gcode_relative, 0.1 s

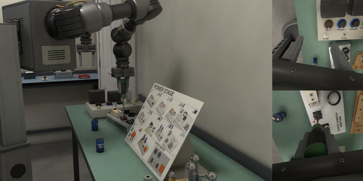R 448 -70 200, 0 0 -100, 97 -23 0, 29. L 438 271 311, 0 0 -100, 82 -57 0, 60. Base. Camera -441 -1248 490, 63 76 -19, 77 -64 -1

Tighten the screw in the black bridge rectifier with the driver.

T1 G91 G1 X0.0 Y0.0 Z0.0 A-0.2 B0.0 C-11.8 S0.3
